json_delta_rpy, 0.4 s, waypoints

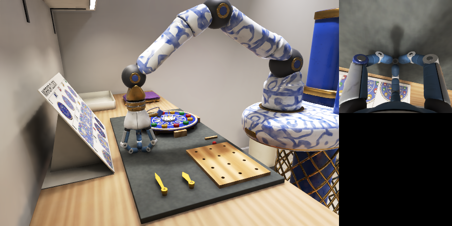R 623 -28 834, 1 0 -100, 19 98 1, 15, tips 0 -16 132, 14 8 132, -13 8 133. Base. Camera 741 656 1176, -30 -91 -29, -94 33 -4

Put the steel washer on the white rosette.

{"arm": {"position": {"x": -0.1, "y": -0.2, "z": -1.4}, "rotation": {"roll": -0.2, "pitch": 0.2, "yaw": 0.6}, "grip": 0.03, "thumb": {"thumb_x": 0.0, "thumb_y": 3.8, "thumb_z": -0.1}, "index": {"index_x": -5.1, "index_y": -2.6, "index_z": -0.1}, "middle": {"middle_x": 5.0, "middle_y": -2.7, "middle_z": -0.1}}, "base": {"forward": -0.1, "left": -0.2, "turn_left": 0.0}}
